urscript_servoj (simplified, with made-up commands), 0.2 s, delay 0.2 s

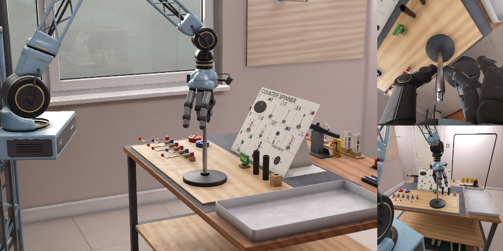R joints -26 24 -14 110 8 47 122, 644 149 241, 0 0 -100, -41 -91 0, 13, tips 0 -19 176, 30 94 176, 0 17 178, -30 95 176. Torso joints 480. Base. Camera 564 -1870 702, 1 97 -24, 100 -1 -1
servoj([-0.4523, 0.4130, -0.2501, 1.9168, 0.1349, 0.8268, 2.1260])
rq_move(234)
set_thumb([0.000, -0.019, 0.176])
set_index([0.030, 0.094, 0.176])
set_middle([0.000, 0.017, 0.178])
set_ring([-0.030, 0.095, 0.176])
set_torso([0.480])
set_base([0.000, 0.000, 0.0000])

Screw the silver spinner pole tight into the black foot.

servoj([-0.3921, 0.4079, -0.1776, 1.9170, 0.0943, 0.8239, 1.8341])
rq_move(225)
set_thumb([0.000, -0.023, 0.176])
set_index([0.030, 0.096, 0.175])
set_middle([0.000, 0.020, 0.178])
set_ring([-0.030, 0.097, 0.175])
